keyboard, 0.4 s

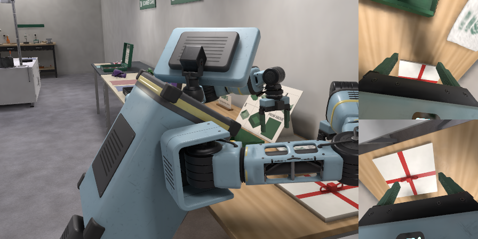R 490 416 1021, 2 100 8, -95 5 -31, 100. L 385 416 1341, 7 100 -5, 94 -5 33, 100. Base. Camera 1404, 0 27 96, 100 1 0

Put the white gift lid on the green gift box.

B 2 -13 0.0
